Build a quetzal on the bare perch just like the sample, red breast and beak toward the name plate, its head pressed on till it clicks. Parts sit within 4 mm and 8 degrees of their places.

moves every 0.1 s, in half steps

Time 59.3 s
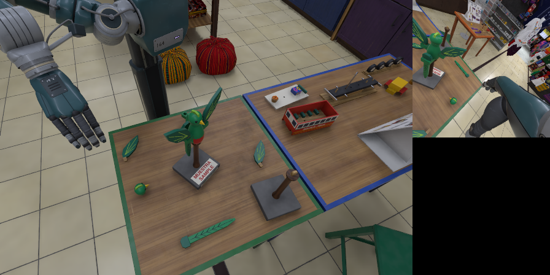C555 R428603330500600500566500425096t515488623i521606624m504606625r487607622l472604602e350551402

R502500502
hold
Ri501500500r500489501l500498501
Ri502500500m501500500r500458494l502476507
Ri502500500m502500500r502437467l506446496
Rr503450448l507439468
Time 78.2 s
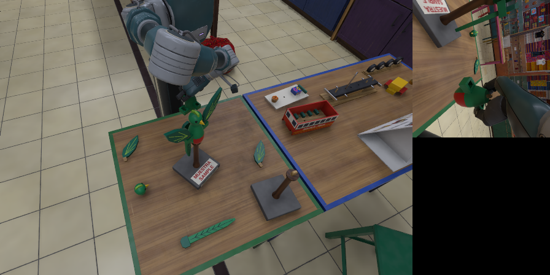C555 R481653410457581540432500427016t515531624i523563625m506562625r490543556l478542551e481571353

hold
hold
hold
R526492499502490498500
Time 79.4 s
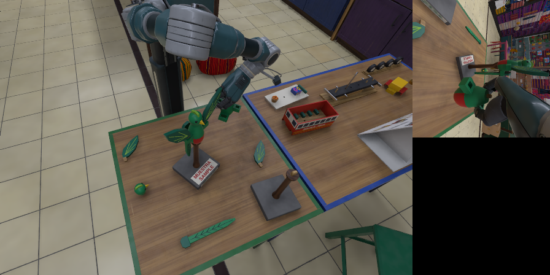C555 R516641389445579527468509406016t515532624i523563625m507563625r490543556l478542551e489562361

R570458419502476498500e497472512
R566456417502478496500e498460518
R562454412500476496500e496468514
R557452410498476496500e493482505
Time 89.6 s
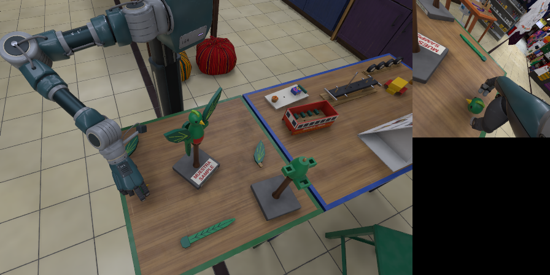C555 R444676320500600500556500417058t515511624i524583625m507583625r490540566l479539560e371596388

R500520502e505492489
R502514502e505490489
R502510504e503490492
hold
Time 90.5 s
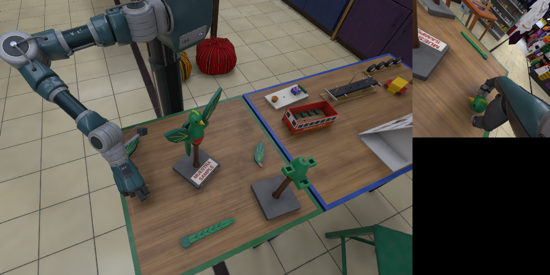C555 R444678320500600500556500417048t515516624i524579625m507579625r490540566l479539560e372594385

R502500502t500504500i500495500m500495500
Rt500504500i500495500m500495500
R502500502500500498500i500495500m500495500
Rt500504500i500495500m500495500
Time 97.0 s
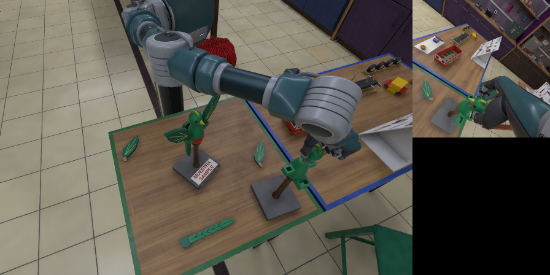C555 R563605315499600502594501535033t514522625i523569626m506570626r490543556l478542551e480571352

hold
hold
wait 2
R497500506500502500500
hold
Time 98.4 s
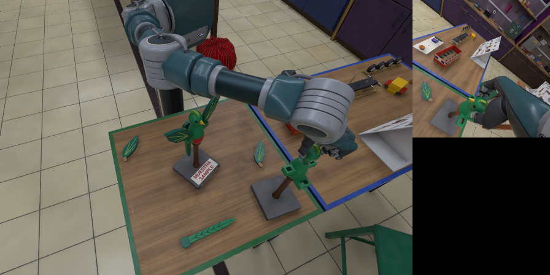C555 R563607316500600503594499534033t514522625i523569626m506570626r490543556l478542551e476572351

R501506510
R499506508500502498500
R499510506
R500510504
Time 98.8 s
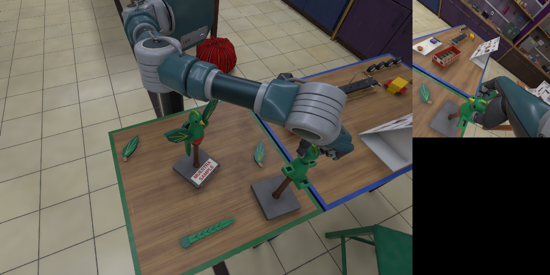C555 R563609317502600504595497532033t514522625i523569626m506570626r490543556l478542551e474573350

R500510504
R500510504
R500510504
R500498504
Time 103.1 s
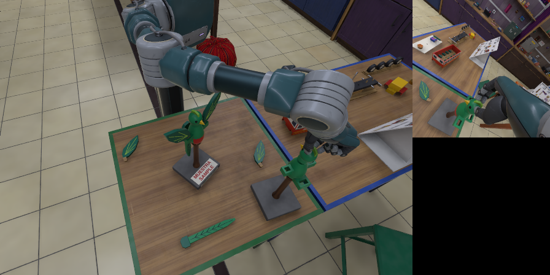C555 R563605317501600500594499533013t515533624i524560625m507561625r490540566l479539560e475571351

R498516504m500501502
R498518502
R498522502
R496524502m500499501
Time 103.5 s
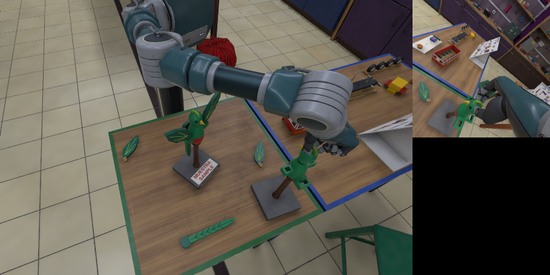C555 R564605317501600500594499533013t515533624i524560625m506563626r490540566l479539560e475571351

R496522500t500496500i500503500m500501500
R500500502500500500500t500496501m500501500
Rt500495501
hold
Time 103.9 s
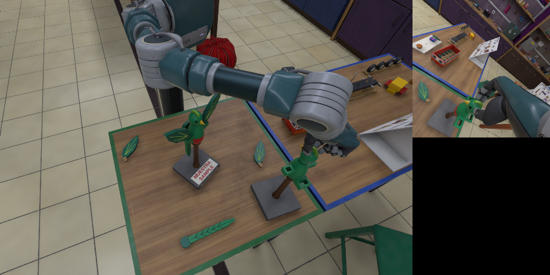C555 R564605316502600500594498533019t515529625i524563625m506564626r490540566l479539560e475571351

Rt500499500
hold
Rt500501500m500500499
R500484504t500496500i500505500m500505499
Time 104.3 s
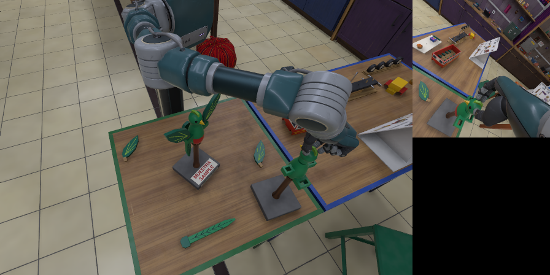C555 R564605317501600500594499533020t515529625i524563625m506565626r490540566l479539560e475571350

R500456504t500495500i500506500m500507499
R501448506m500505500
R501468506m500501500
hold
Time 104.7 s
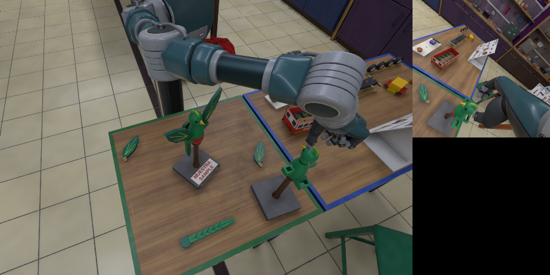C555 R564598317502600500594499534030t515524625i524569625m507570625r490540566l479539560e477567352

hold
R498500504
hold
hold
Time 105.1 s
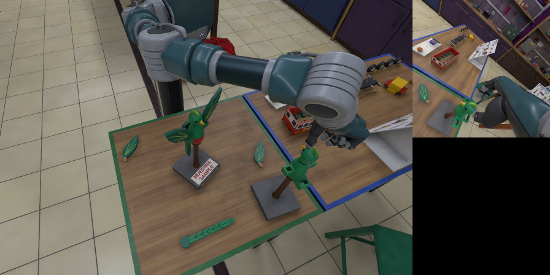C555 R564598317501600500594499534030t515524625i524569625m506570625r490540566l479539560e477567352

R500502504t500506500i500495500m500495500
R500506504
R498510504500500502500t500506500i500495500m500495500
R497512506t500505500i500495500m500495500
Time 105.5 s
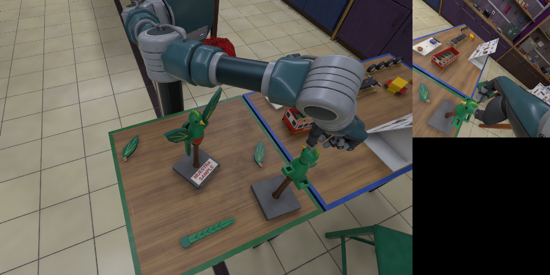C555 R563599317501600500594499534019t515530625i524564626m506564625r490540566l479539560e477568352

R497512506500502502500t501504499i500497500m500498500
R498512504t502518494i499491497m499491497r500500498l500500498
R498510504t500504499i500498499m500498499r500500499l501500500
R497512506t501512496i499493498m500494498r500500498l500500498
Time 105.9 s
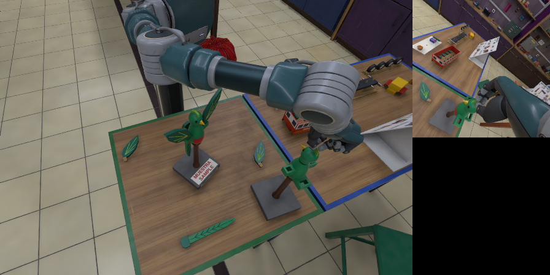C555 R563602317500600500595500533002t516541622i523557624m506558624r490540565l479539559e476569351

R497512506t499491503i501503502m500503502r500500501l500500501
R498510504
R498512504500500502500i501505502
R500514504m501505503
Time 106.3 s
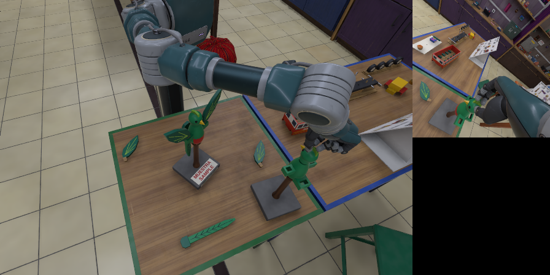C555 R563603317500600500595500533009t515534624i524560626m506556623r490540566l479539559e475570351

R500516502t500499500m501506504
R498516502m501507504
R498518502m501509505
R500520504m501510505
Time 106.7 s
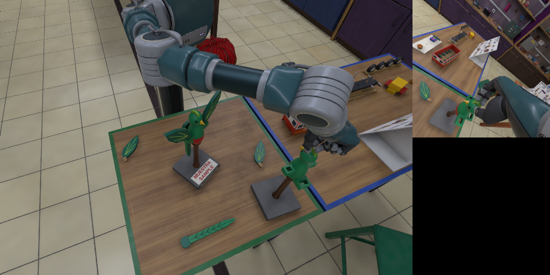C555 R563604317501600500595500532009t515533624i524560626m506554622r490540566l479539560e475570351

R500522504m500512506
R500522504m500514507
R500524502502500502500m501517508
R500524504m501517508
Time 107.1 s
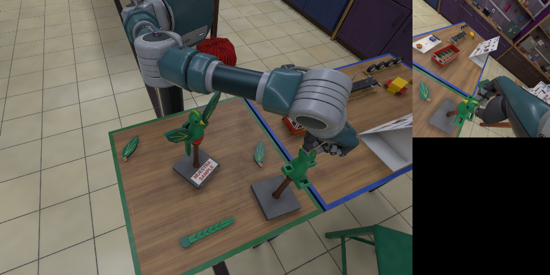C555 R563604316501600500595499532009t515533624i524560626m506554621r490540566l479539560e475571351

R499526506m501518509
R497528506t500498500i500502499m501522509
R498524504t500497500i500503499m501524509
R502500502500500500500i500503500m501526509
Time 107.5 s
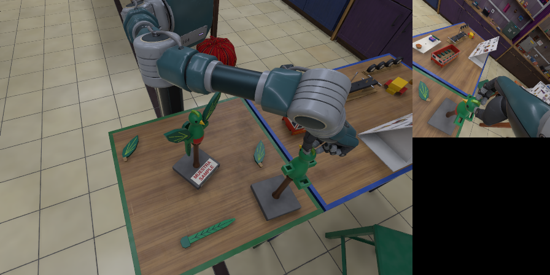C555 R563604316502600500595499532015t515531624i524562625m506559623r490540566l479539560e475571350

R502502504500500502500m501526509
Rm501517505
Rm500490497
R497492508500500500500m500483495
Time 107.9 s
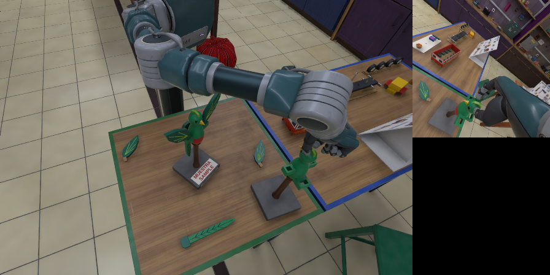C555 R563605316501600500595500532023t515530624i524564626m507574629r490540566l479539560e474571350

Rm499486495
R499496506t500497500i500502500m500496497
R500476504500500502500t500494500i500506500m500503499
R498448504
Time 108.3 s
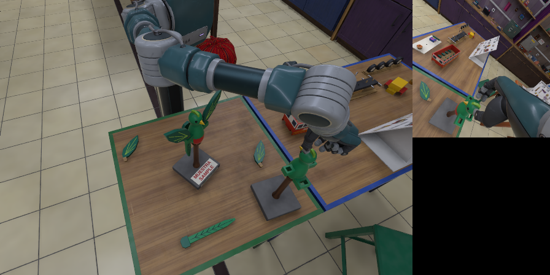C555 R563601316500600500595500532026t515526624i524567626m507567625r490540566l479539560e475570351

R499452506
Rm500501500
R500498504
hold
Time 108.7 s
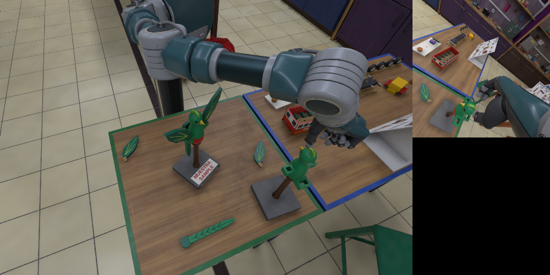C555 R563597317500600500595500532030t515524624i524570626m507569625r490540566l479539560e477567353

hold
Rt500497501i499503501m500498499
Rt500488502i498514502m499486490
Rt500475502i495526501m499476472
Rt500470498i494530497m499479459
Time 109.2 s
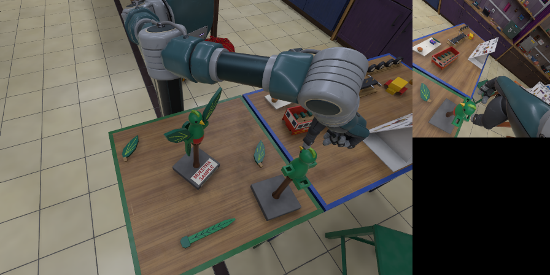C555 R563597317500600500595500532042t515512626i522585628m505554612r490540566l479539560e477567353

Rt500476497i494521496m501490463
Ri496510497m501497482
Rm501499494
Rm500500496
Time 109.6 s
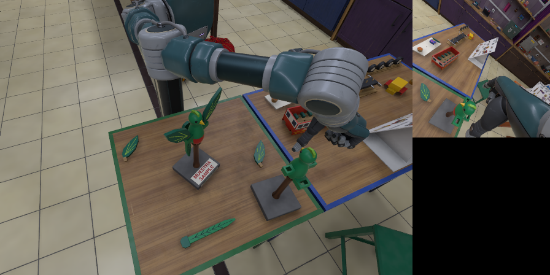C555 R563597317500600500595500532070t515489623i516606624m506543578r490540566l479539560e477567353

R498500504t500505501i499499500
R476502497502504500500t500511501i499494501m500501498
R449506488502510500500t501514501i500489502
R418512475502516498500t500512497i500486499
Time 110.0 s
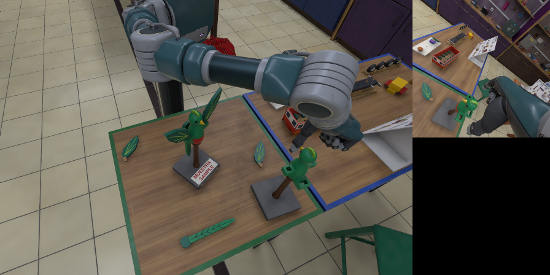C555 R558598315499600501596500529057t515499624i515599625m506543574r490540566l479539560e471567350

R401522469502520498500t500511491i500487494
R393532468502520500500t501512483i500489488
R392540472504520502500t501510488i501490488
R390548477504520502500t500510500i501487496m500500498r500500499l500500499
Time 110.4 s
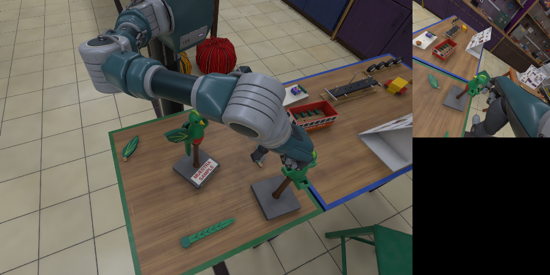C555 R536604308500600503599500515033t517515610i515581614m506544574r490540566l479539560e447571345

R389554481504520502500t499500498i500500497m499500500r499500500l501500500
R389556487504518502500t499502498i500498499m500500499r500500499
R390558496504518502500t501512493i502488495m500500498r500500498l500501498
R391560504504516502500t500498497i500501495m500500501r500500501l500500501
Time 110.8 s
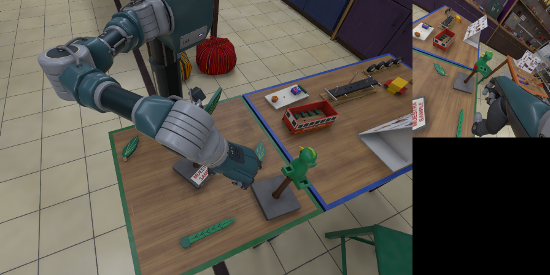C555 R512616304499600505600501501023t516521609i516573611m506544573r490540565l479539559e424577347

R392562510502516502500t500504499i500496497m500500499r500500499l500500499
R394562516502516504500t500495499i499505498m500500502r500500501l500500501
R393562522504516504500t500495500i500505500
R396562530504514502500r500500501
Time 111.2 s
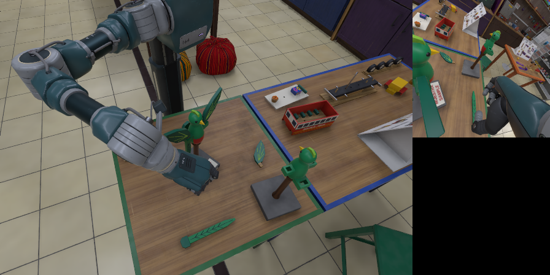C555 R489629307497600507599504489025t516519607i516575608m506543574r490540565l478539559e403585354

R397562539502514502500
R400560547502514502500
R403560553502514500500
R407558560502514500500
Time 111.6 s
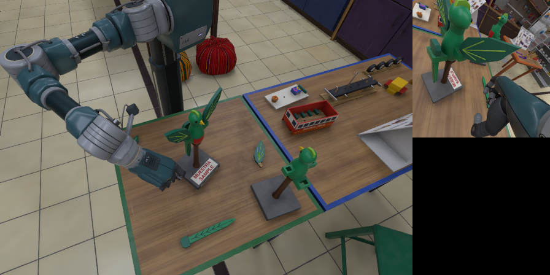C555 R468642316497600508597505478030t516516607i516578608m506544574r490540566l478539559e385591368

R408556566502514500500e430530589
R413554573502514500500e435530595
R419552577500512500500e440530604
R422552586498512500500e447522613
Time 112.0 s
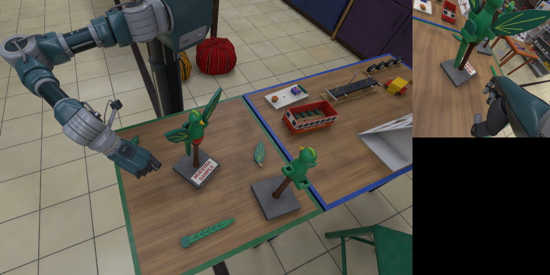C555 R449654330498600509595505468030t516516607i516578608m506544574r490540566l478539559e370597389

R425550592498512500500e454520622
R431546597496514500500e461510632
R438546600494514497500e472506638
R447546599494512497500e485506635
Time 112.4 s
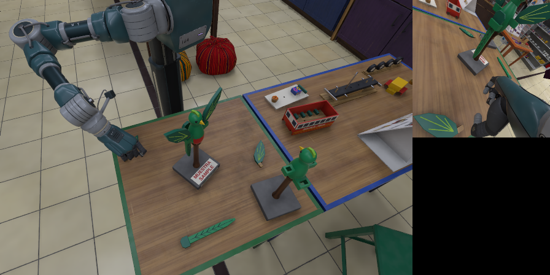C555 R433665350499600506591503459030t516516607i516578608m506544574r490540566l478539559e362600417

R455546592492510497500e493478618
R467550575494508499500e498456574
R478554552496504500500e499452526
R489554527498502500500e497464488
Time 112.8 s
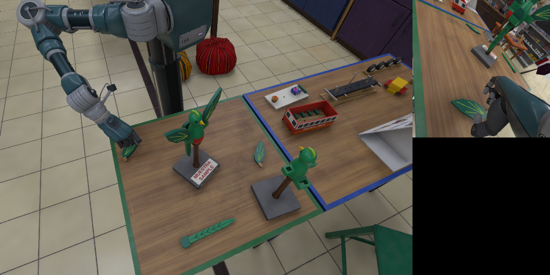C555 R425675366500600501589500454030t516516607i516578608m506544574r490540566l478539559e361593434

R495548509e498474466
R502530502e500490468
R504512500
hold
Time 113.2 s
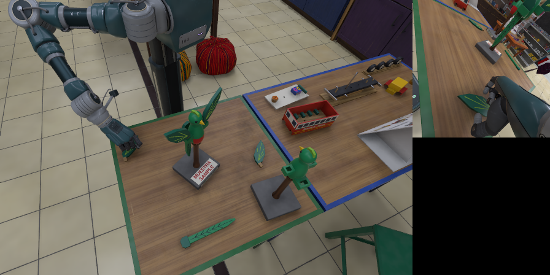C555 R424682367500600501588500453030t516516607i516578608m506544574r490540566l478539559e360589429

hold
hold
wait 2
R504498496
R507498495
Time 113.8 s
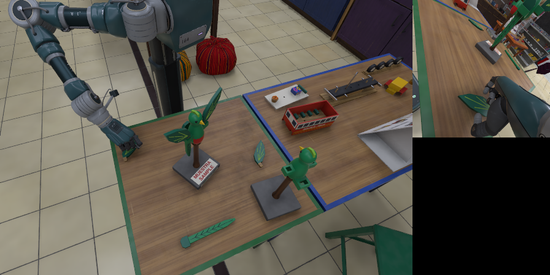C555 R425682366500600501588500453030t516516607i516578608m506544574r490540566l478539559e360590429

hold
hold
hold
R502502500
R500504498
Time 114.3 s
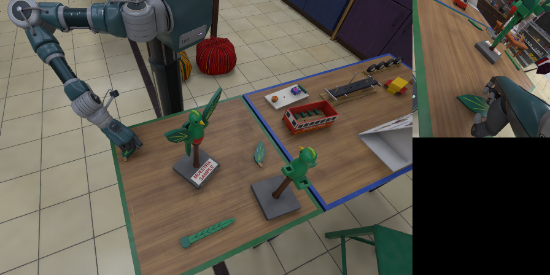C555 R425682366500600501588500453030t516516607i516578608m506544574r490540566l478539559e360590428

R501506494e500496486
R499506492e500494482
R499508492498500502500e502498482
R499508492e502500484
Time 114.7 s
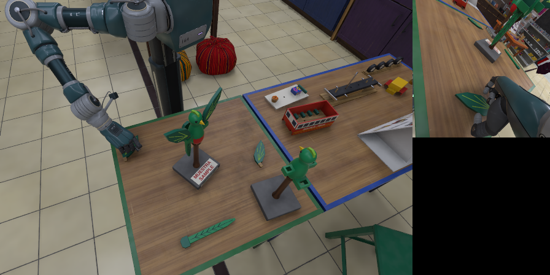C555 R424684364500600500588500453030t516516607i516578608m506544574r490540566l478539559e361589425

R501508494e502502484
R500508496
R502510500
R504510502
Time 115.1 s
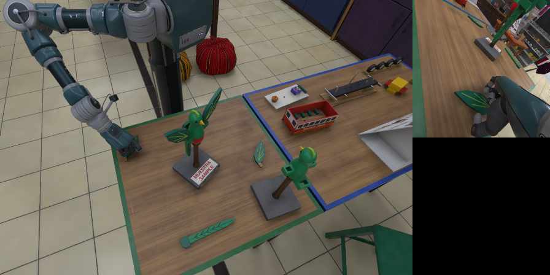C555 R424686363500600500588500453030t516516607i516578608m506544574r490540566l478539559e361589423

R504510500
R502510500
R502508500
R502500500i499500500
